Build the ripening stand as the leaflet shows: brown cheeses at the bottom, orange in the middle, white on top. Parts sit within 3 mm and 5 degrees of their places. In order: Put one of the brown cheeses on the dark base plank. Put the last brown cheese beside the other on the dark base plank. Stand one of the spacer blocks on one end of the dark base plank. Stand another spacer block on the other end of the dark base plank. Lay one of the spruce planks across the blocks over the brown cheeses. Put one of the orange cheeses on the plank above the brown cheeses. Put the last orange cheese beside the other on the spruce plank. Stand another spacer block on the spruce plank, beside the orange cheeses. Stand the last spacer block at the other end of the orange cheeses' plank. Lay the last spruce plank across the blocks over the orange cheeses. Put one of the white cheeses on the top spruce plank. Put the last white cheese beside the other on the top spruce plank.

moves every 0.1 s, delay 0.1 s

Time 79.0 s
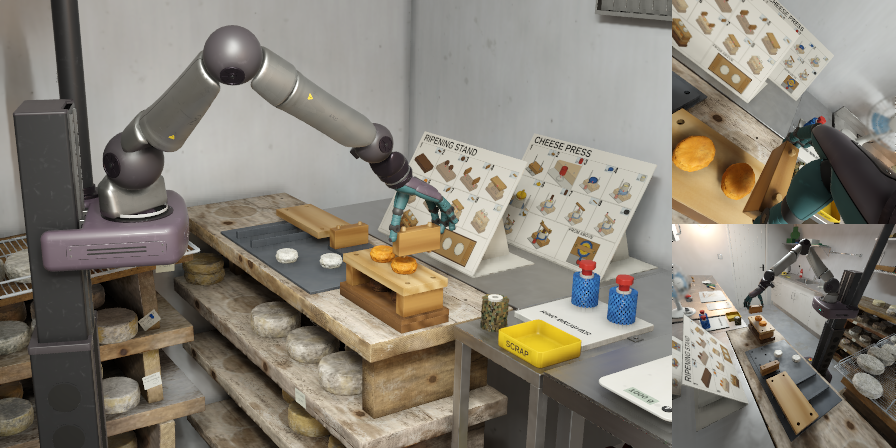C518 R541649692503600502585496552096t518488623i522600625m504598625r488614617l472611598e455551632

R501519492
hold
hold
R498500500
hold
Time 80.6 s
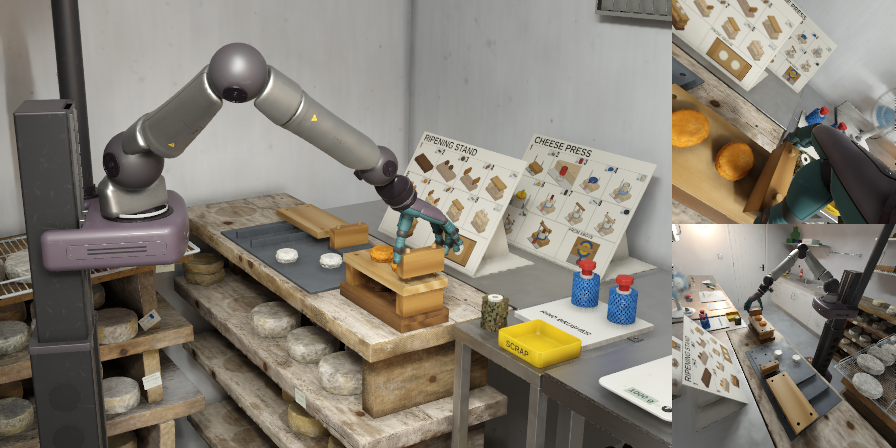C518 R542657687503600502585496553096t518488623i522600625m504598625r488614617l472611598e458557628

R499505500
R499505500
R499505500
R499505500
hold
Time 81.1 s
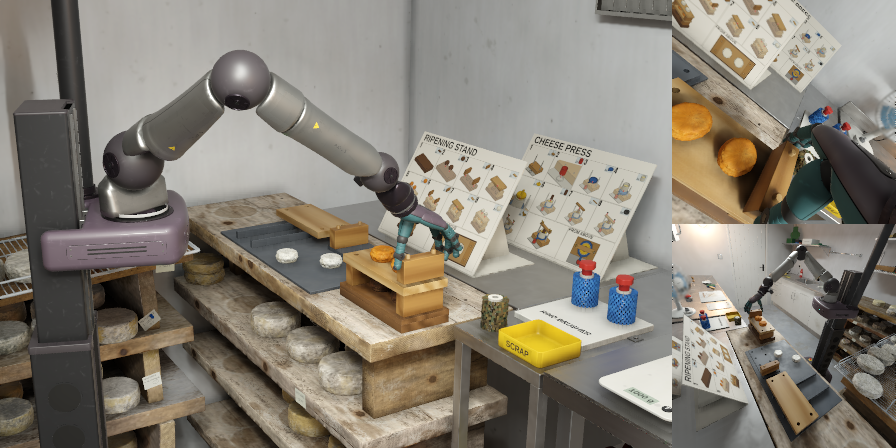C518 R542660687503600502584496555096t518488623i522600625m504598625r488614617l472611598e459560627

R499501500
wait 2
Rt499508501i500493501m500492500
R499498500t500501500i500500501m500499500l500501500
R499494500t500497499i500502500m500502500r500502498l500502498
R499488500t499496499i500502500m500503500r500505497l500504497
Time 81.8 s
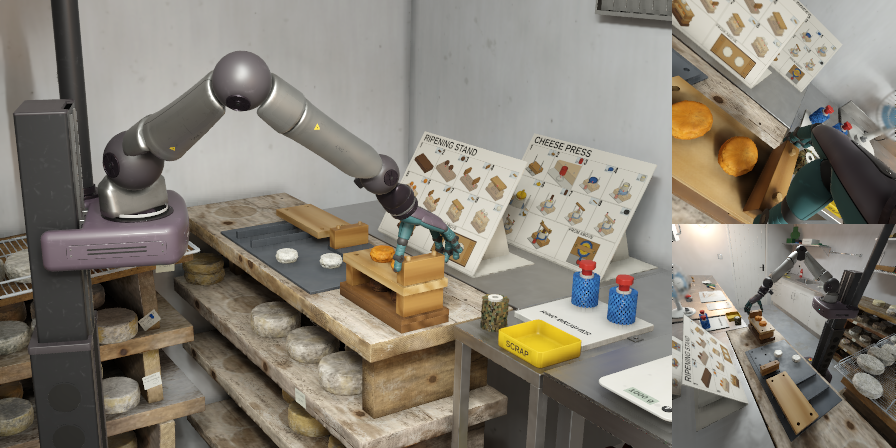C518 R542661687503600502584496555096t519488623i522603625m504600625r488614617l472611598e459560627

R499480500t499493497i500507497m500511498r500510492l500508493
R498475503t497490494i499512494m500514496
R493479518t497495497i499509496m500510497r500505497l501500500e496487509
R488488535t498500499r500498502l500494505e503480527
R483497553r500494505
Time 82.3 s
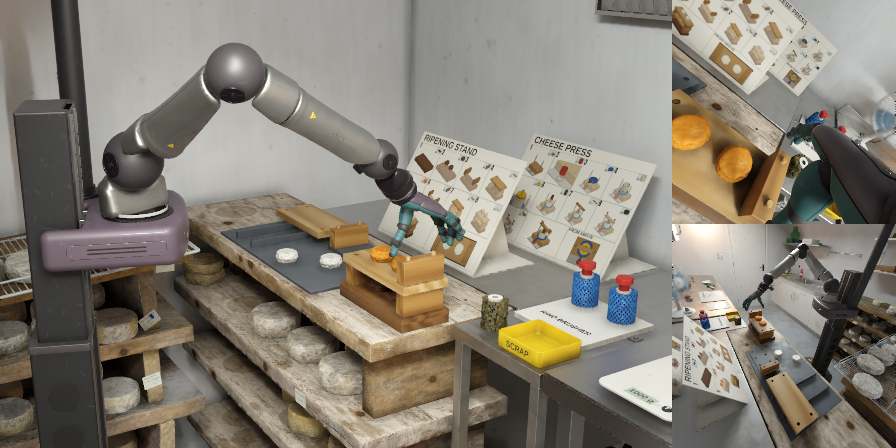C518 R541653690503600502584496555096t516478618i521614620m504614621r487625610l472617593e456557627

R481503562i500499500r500492506l500496503
R479506567500501500500r500493505
R478508568t501500501
R478509568
R478509568t499500500
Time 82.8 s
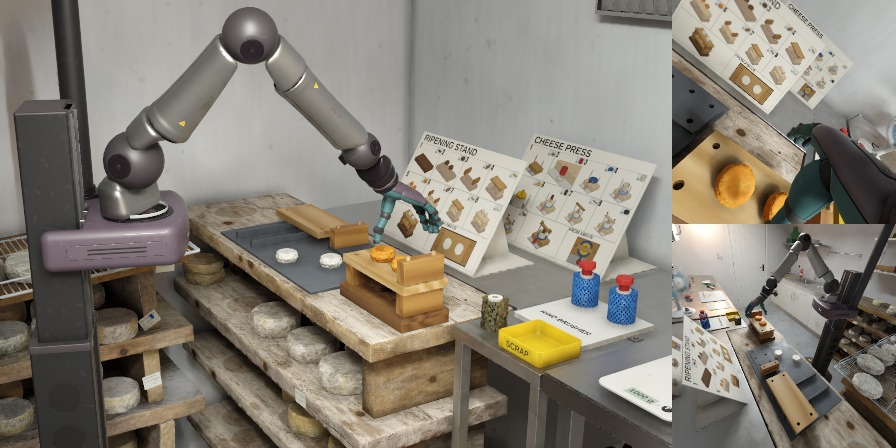C518 R533656716502600502584497554096t516479619i521613620m504614621r488615617l472611597e460544655

R478509568t499501500
R478508568
R478509568
R478510568
R478511568500501499500
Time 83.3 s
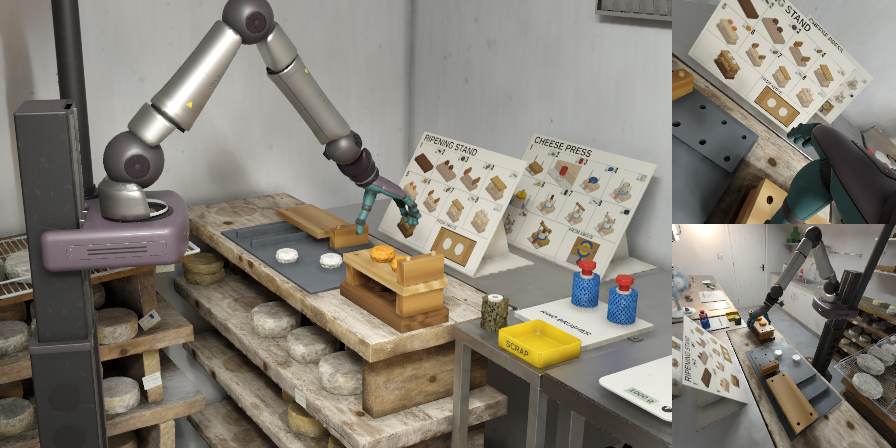C518 R524660745502600502584497554096t516480619i521613620m504614621r488614617l472611597e456540693

R478512567
R478512567
R478513567
R478513567
R478513566
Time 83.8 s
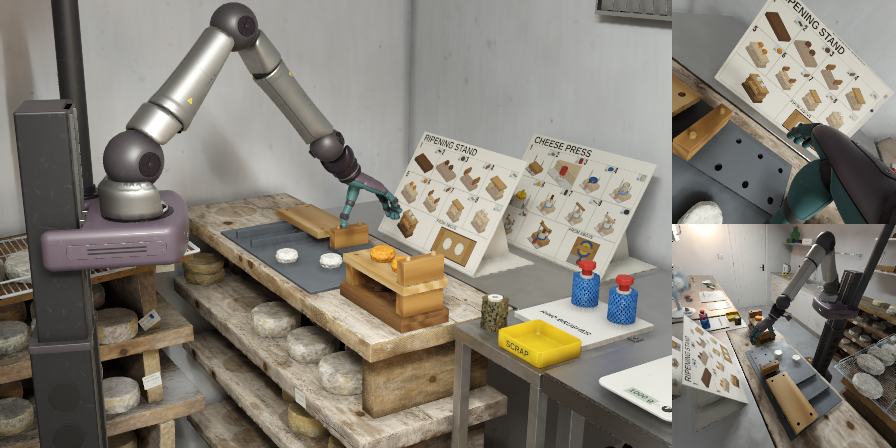C518 R515665773503600502585496553096t516480619i521613620m504614621r488614617l472611597e446546721

R479514564e484527538
R480514561500500500500
R483514551
R486512540
R491508524
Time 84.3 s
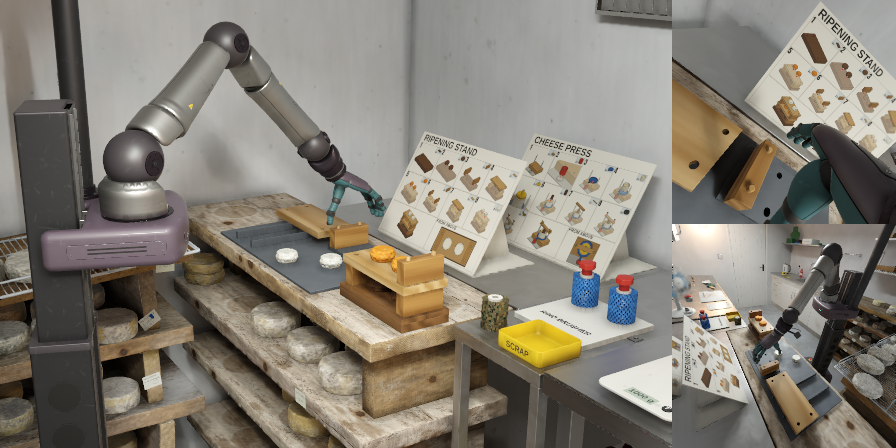C518 R507672799503600502585497553096t516480619i521613620m504614621r488614617l472611597e439557736

hold
hold
hold
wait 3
R499499497
hold
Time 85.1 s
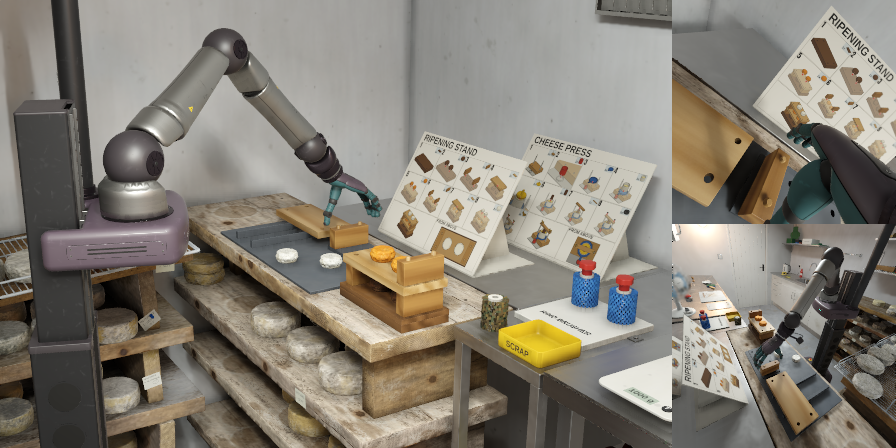C518 R506673804503600502585497553096t516480619i521613620m504614621r488614617l472611597e438561740

hold
hold
R500507499
R501516499500501499500
R501521499
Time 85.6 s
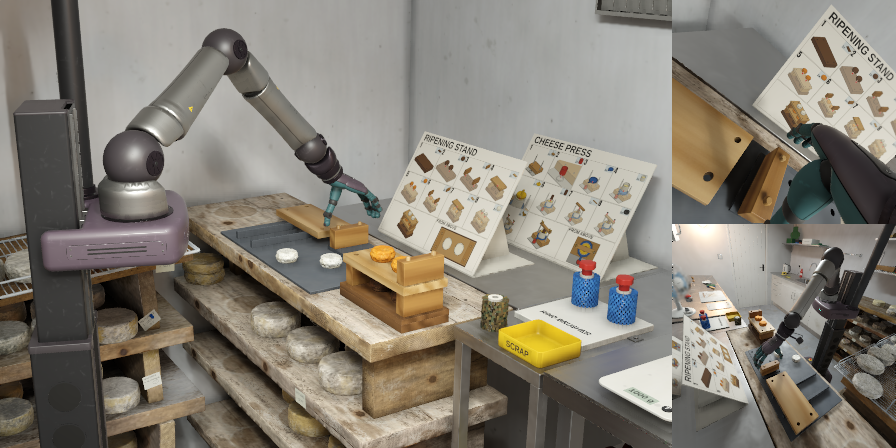C518 R506675803503600502585497553096t516480619i521613620m504614621r488614617l472611597e438561740

R499519499
R500511498500500500500
R499505498
hold
R499500499
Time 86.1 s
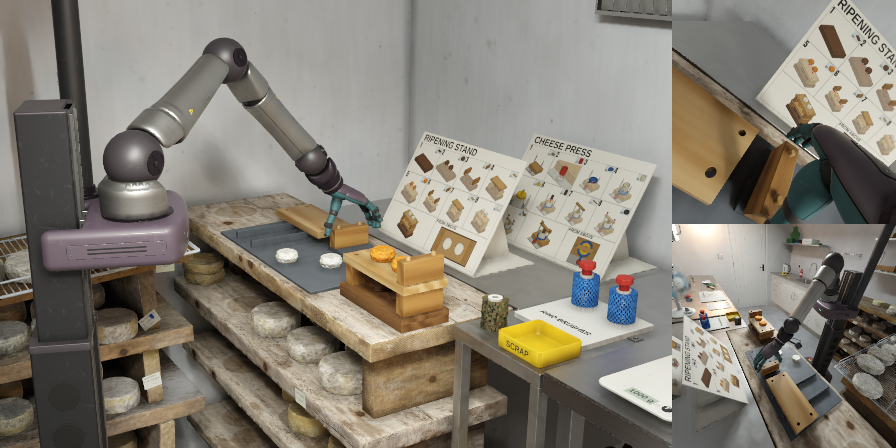C518 R506681803503600502585496552096t516480619i521613620m504614621r488614617l472611597e437566744

hold
hold
Rt499503502i500487504m500488503
Rt500513505i500486504m500486502
Rt501511504i500486504m500486502
Rt502513503i500486502m500487501
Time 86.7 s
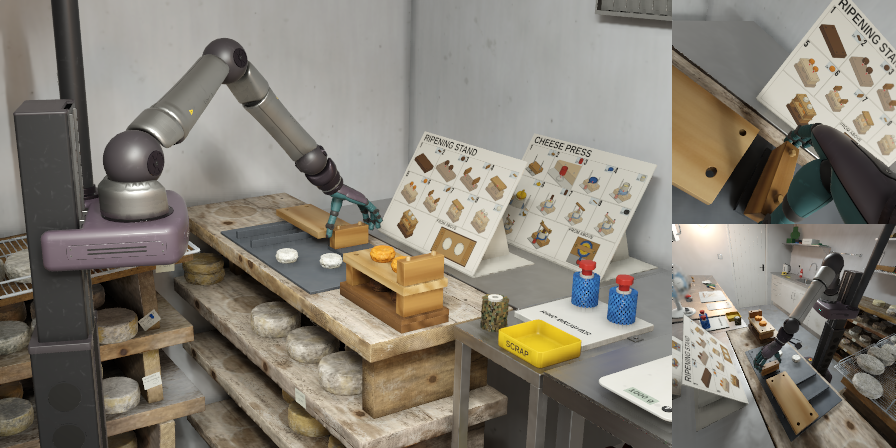C518 R506681803503600502585496552096t515487622i521601624m504602623r488614617l472611597e437566744

Rt502509502i500486502m500488501
Rt500510503m500487501
Ri500491501m500487500
Rt499513503m499486499
Ri500493501m500487499
hold
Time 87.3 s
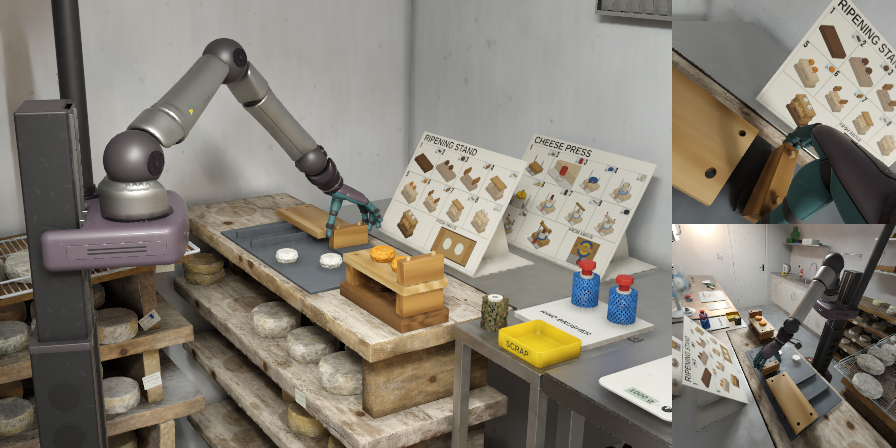C518 R506681803503600502585496552096t517485622i521597624m504596625r488614617l472611597e437566744

hold
hold
R499494499
R499488499
R499478499
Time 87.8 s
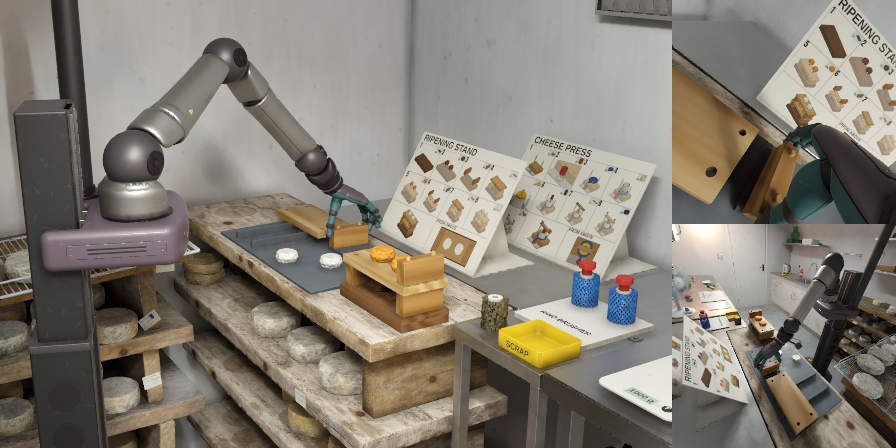C518 R506681803503600501585497552096t518487622i521599624m504598624r488614617l472611597e437566743

R499471497
R501468484
R504470469
R506473454
R506476445
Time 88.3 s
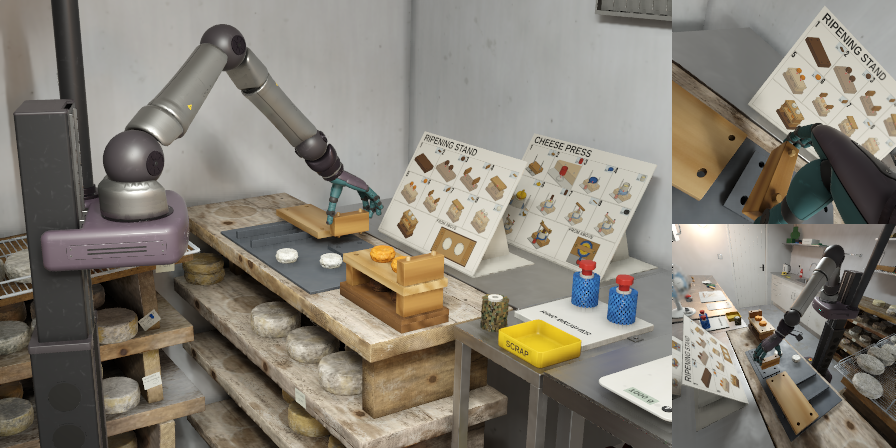C518 R507670799503600502585496552096t518487622i521599624m504598624r488614617l472611597e437557738

R507478440
R507480438
R507481438
R507482437
R507484437
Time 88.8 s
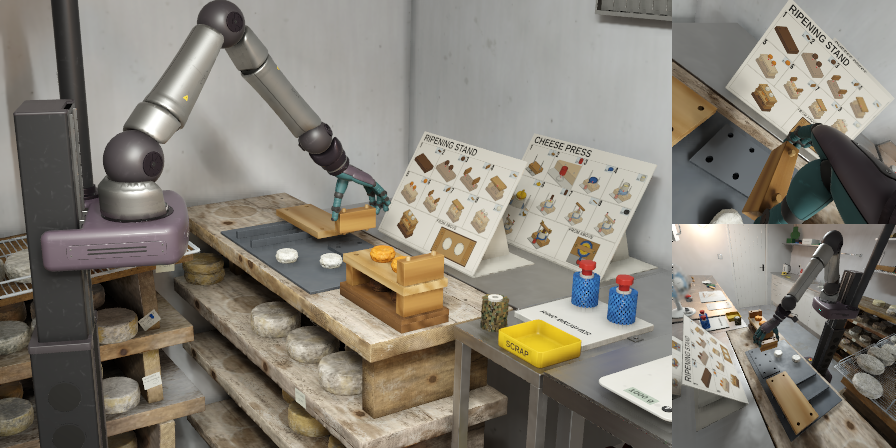C518 R510661775503600502585496552096t518487622i521599624m504598624r488614617l472611597e439544724

R507485437
R507487436
R507488437
R507492440
R506495446e509491462
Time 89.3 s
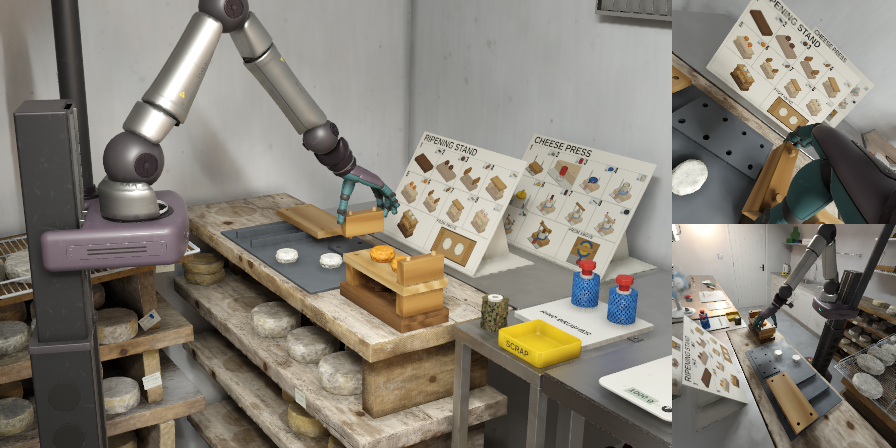C518 R514656749503600502585496552096t518487622i521599624m504598624r488614617l472611597e443535705

R505501457e508496476
R503506469e507500488
R501506482e505502495
R500504490e503502498
Re501501499
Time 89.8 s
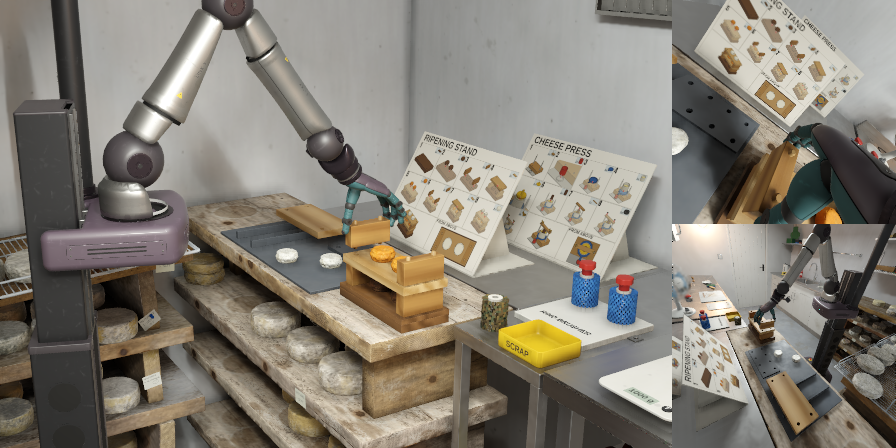C518 R516656732503600502585496552096t518487622i521599624m504598624r488614617l472611597e446533695

hold
R499499499
hold
R499500499
R500503499499498500500
R500506498
R500507498
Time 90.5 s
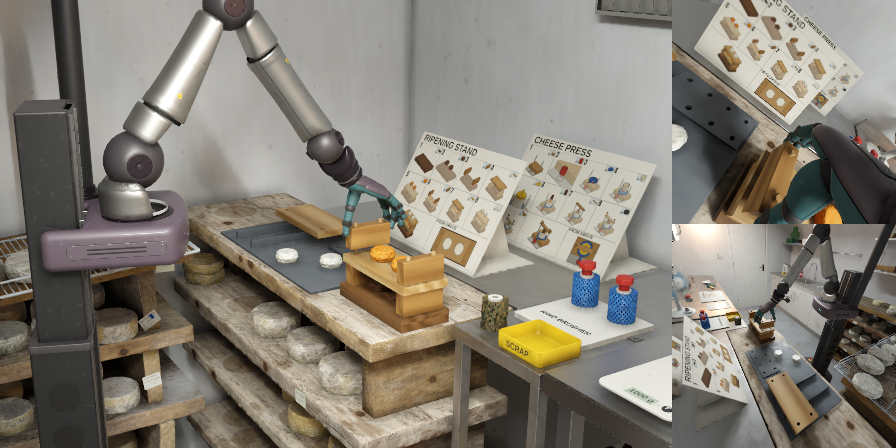C518 R516657731503600501585497553096t518487622i521599624m504598624r488614617l472611597e446533695

R499506499500499499500
R499505499
R499505499
R499505499
R499504499
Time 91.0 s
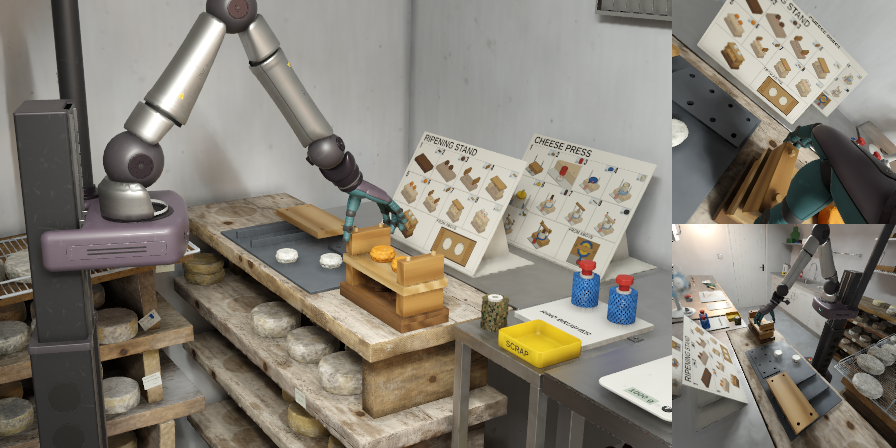C518 R517660731504600501584496554096t518487622i521599624m504598624r488614617l472611597e448535698

hold
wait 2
Rt498508502i500493501m500489500
R499498499t499503500i500498500m500496500
R499494498t500499500i500501500m500501500r500501499l500501499
R500488498t500497499i500503500m500503500r500504498l500503497
